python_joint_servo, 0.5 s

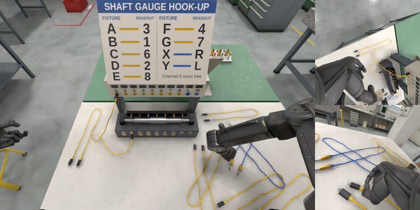R joints 72 37 -137 93 53 -70 -149, 395 -331 33, 38 -7 -92, -50 -86 -14, 0, tips 14 32 89, 16 42 91, 5 37 55, -9 35 49, -18 34 44. L joints 40 104 -73 96 152 -57 70, 364 442 314, 36 -92 -16, -1 -17 98, 23, tips 13 -15 90, 14 -64 91, 5 -36 63, -8 -34 56, -18 -33 50. Torso joints 940. Base. Head 0 53. Camera 127 1 752, 61 0 -80, 0 -100 0
right.servo_j([1.254, 0.649, -2.394, 1.625, 0.917, -1.226, -2.593])
right.gripper.move(0.000)
right.move_thumb(0.014, 0.032, 0.089)
right.move_index(0.016, 0.042, 0.091)
right.move_middle(0.005, 0.037, 0.055)
right.move_ring(-0.009, 0.035, 0.049)
right.move_little(-0.018, 0.034, 0.044)
left.servo_j([0.689, 1.817, -1.268, 1.675, 2.653, -0.988, 1.216])
left.gripper.move(0.023)
left.move_thumb(0.013, -0.015, 0.090)
left.move_index(0.014, -0.064, 0.091)
left.move_middle(0.005, -0.036, 0.063)
left.move_ring(-0.008, -0.034, 0.056)
left.move_little(-0.018, -0.033, 0.050)
torso.move(0.940)
base.move(0.000, 0.000, 0.000)
head.move(-0.002, 0.919)

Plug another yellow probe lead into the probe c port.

right.servo_j([1.245, 0.634, -2.425, 1.628, 0.815, -1.214, -2.581])
right.gripper.move(0.016)
right.move_thumb(0.014, 0.020, 0.091)
right.move_index(0.014, 0.059, 0.092)
right.move_middle(0.005, 0.037, 0.062)
right.move_ring(-0.008, 0.034, 0.054)
right.move_little(-0.018, 0.033, 0.050)
left.move_thumb(0.014, -0.015, 0.090)
left.move_index(0.014, -0.065, 0.091)
left.move_ring(-0.008, -0.034, 0.055)
left.move_little(-0.018, -0.033, 0.051)
